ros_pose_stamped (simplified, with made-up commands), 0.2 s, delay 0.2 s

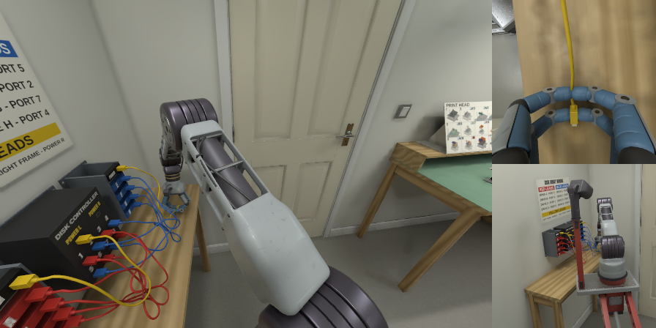R 906 1 831, -25 18 -95, 59 81 0, 0, tips 18 -8 127, 18 4 126, -18 11 130, -18 -12 130. Base. Camera 277 132 1414, 65 -56 -51, -65 -76 0
pose: {position: {x: 0.9058, y: 0.0012, z: 0.8307}, orientation: {x: -0.307, y: -0.939, z: -0.047, w: 0.150}}
gripper: {position: 0.0000}
thumb: {thumb_x: 0.0185, thumb_y: -0.0077, thumb_z: 0.1273}
index: {index_x: 0.0184, index_y: 0.0044, index_z: 0.1264}
middle: {middle_x: -0.0184, middle_y: 0.0107, middle_z: 0.1297}
ring: {ring_x: -0.0184, ring_y: -0.0115, ring_z: 0.1297}
base: {forward: 0.0000, left: 0.0000, turn_left: 0.000}

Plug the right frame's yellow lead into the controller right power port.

pose: {position: {x: 0.9045, y: -0.0013, z: 0.8397}, orientation: {x: -0.331, y: -0.928, z: -0.056, w: 0.160}}
gripper: {position: 0.0005}
thumb: {thumb_x: 0.0185, thumb_y: 0.0020, thumb_z: 0.1226}
index: {index_x: 0.0184, index_y: -0.0100, index_z: 0.1178}
middle: {middle_x: -0.0184, middle_y: -0.0114, middle_z: 0.1164}
ring: {ring_x: -0.0184, ring_y: 0.0116, ring_z: 0.1164}
base: {forward: 0.0001, left: 0.0001, turn_left: 0.000}
